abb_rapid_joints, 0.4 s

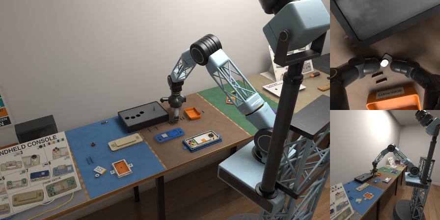R joints -12 45 -21 97 21 42 22, 760 -38 9, 0 -2 -100, 76 -65 1, 16, tips 0 -20 158, 30 124 157, 0 19 160, -30 124 157. Torso joints 487. Base. Camera -438 1036 1115, 65 -53 -55, -65 -76 -3
MoveAbsJ [-12.2,44.9,-21.0,97.2,21.0,41.7,21.8], vmax, fine, tool0;
g_MoveTo 15.6;
Set_thumb [0.0,-20.3,157.6];
Set_index [30.3,124.4,157.2];
Set_middle [0.0,18.7,160.4];
Set_ring [-30.3,124.5,156.9];
Set_torso [487.4];
Set_base [0.0,0.0,0.0];

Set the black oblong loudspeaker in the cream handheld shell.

MoveAbsJ [-12.3,44.8,-21.0,97.1,20.9,41.8,21.9], vmax, fine, tool0;
g_MoveTo 5.4;
Set_thumb [0.0,-15.3,157.6];
Set_index [30.3,124.9,157.3];
Set_middle [0.0,13.6,159.9];
Set_ring [-30.3,124.0,157.4];
